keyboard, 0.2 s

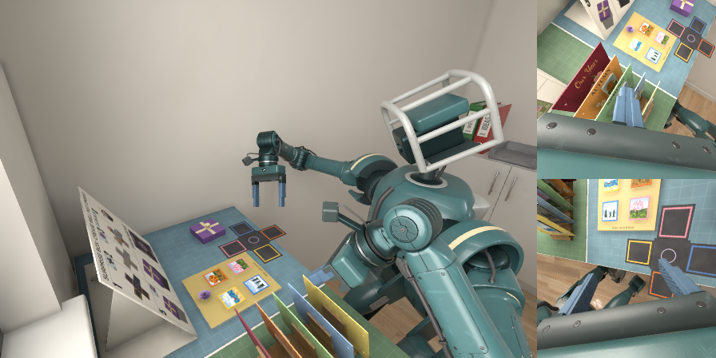R 12 460 796, 3 86 -51, -77 34 53, 95. L 99 379 390, -50 80 33, 56 1 83, 0. Base. Camera 624, 1 42 91, 100 -3 0

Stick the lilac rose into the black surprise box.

R> a10 f42 w30 i6 e11 j10
